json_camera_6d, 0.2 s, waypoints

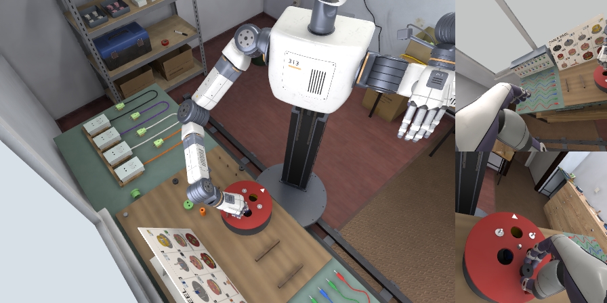R 27 224 1158, 7 59 81, 100 -8 -3, 21, tips 15 28 124, 24 64 127, 7 64 126, -10 40 66, -21 39 60. L 462 -86 775, 7 58 81, 46 -74 49, 96, tips 15 12 123, 21 -106 124, 4 -106 125, -13 -107 122, -28 -104 102. Base. Camera 1177, -7 -58 -81
{"right": {"position": [0.027, 0.224, 1.158], "rotation": [-0.046, -0.806, 0.590, 0.997, -0.077, -0.027], "gripper": 0.021, "thumb": [0.015, 0.028, 0.124], "index": [0.024, 0.064, 0.127], "middle": [0.007, 0.064, 0.126], "ring": [-0.010, 0.040, 0.066], "little": [-0.021, 0.039, 0.060]}, "left": {"position": [0.462, -0.086, 0.775], "rotation": [-0.887, -0.337, 0.316, 0.457, -0.741, 0.492], "gripper": 0.096, "thumb": [0.015, 0.012, 0.123], "index": [0.021, -0.106, 0.124], "middle": [0.004, -0.106, 0.125], "ring": [-0.013, -0.107, 0.122], "little": [-0.028, -0.104, 0.102]}, "base": [0.000, 0.000, 0.000]}

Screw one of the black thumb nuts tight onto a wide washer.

{"right": {"position": [0.027, 0.223, 1.159], "rotation": [0.170, -0.808, 0.564, 0.983, 0.103, -0.149], "gripper": 0.005, "thumb": [0.015, 0.040, 0.121], "index": [0.023, 0.057, 0.124], "middle": [0.007, 0.060, 0.124], "ring": [-0.010, 0.040, 0.065], "little": [-0.021, 0.039, 0.059]}, "left": {"position": [0.462, -0.087, 0.775], "rotation": [-0.887, -0.337, 0.316, 0.457, -0.740, 0.493], "gripper": 0.096, "thumb": [0.015, 0.012, 0.123], "index": [0.021, -0.106, 0.124], "middle": [0.004, -0.106, 0.125], "ring": [-0.013, -0.107, 0.122], "little": [-0.028, -0.104, 0.102]}, "base": [0.001, 0.000, 0.001]}
